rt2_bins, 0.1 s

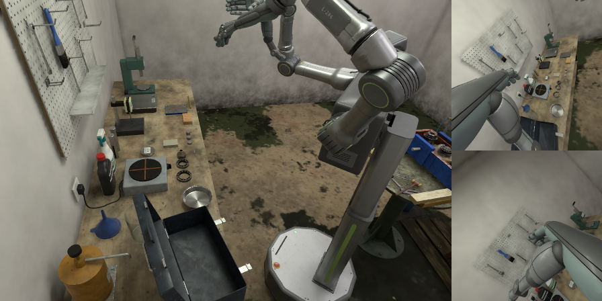R 705 -7 827, 20 98 -4, 98 -20 2, 114, tips 18 -13 147, 25 124 148, 5 125 149, -15 125 145, -33 123 122. L 375 459 808, 0 0 -100, -100 0 0, 114, tips 18 44 125, 25 -154 125, 5 -154 127, -15 -154 123, -36 -149 99. Camera -31 1230 1125, 41 -66 -62, -83 -56 5

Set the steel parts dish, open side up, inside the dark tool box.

0 128 128 128 128 128 128 0 128 128 128 128 128 128 128 128 128 128 128 128 128 128 128 130 130 122 138 128 124 0 128 128 128 128 128 128 128 128 128 128 128 128 128 128 128
